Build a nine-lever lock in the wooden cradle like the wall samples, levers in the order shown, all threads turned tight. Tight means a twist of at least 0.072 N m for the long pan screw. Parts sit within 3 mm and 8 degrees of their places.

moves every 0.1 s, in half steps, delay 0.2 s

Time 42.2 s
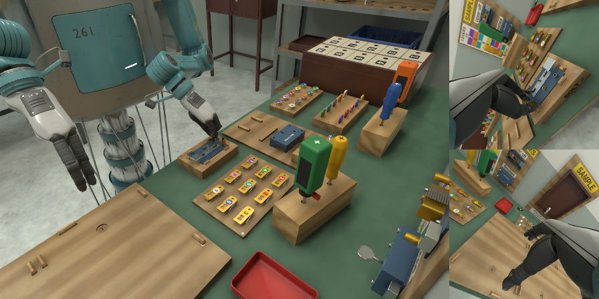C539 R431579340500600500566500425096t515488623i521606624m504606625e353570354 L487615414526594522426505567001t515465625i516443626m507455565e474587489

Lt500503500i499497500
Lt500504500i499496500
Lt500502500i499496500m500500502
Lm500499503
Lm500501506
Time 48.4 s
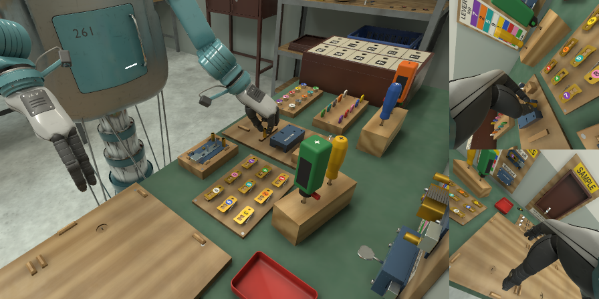C539 R431579340500600500566500425096t515488623i521606624m504606625e353570354 L521605402520594528415502553000t515465625i516445626m506456568e489580472

L396502490500512500500m500499498e465512493
L396504490500512500500t500495499i500505499e460514489
L395506488500512500500t500496499m500500501e456514486
L397508488500510498500
L408512491500508498500m500501502
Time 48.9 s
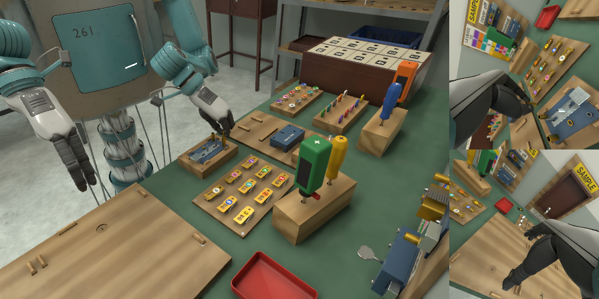C539 R431579340500600500566500425096t515488623i521606624m504606625e353570354 L493605400524594524422504563000t515464624i516444626m506455565e478584471

L424516492500506500500t501495499
L449520495500504502500
L475524497
L492520501
L498512502
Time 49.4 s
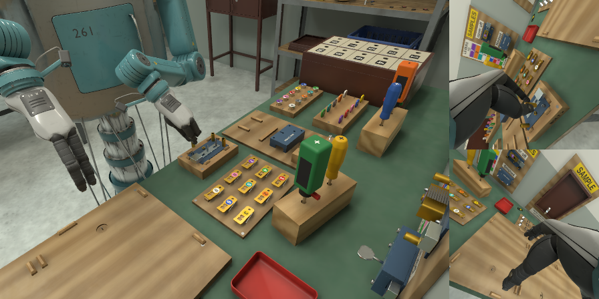C539 R431579340500600500566500425096t515488623i521606624m504606625e353570354 L474609398526594522426505567000t515465625i516444626m506456567e468587469

hold
L502500500
hold
hold
hold
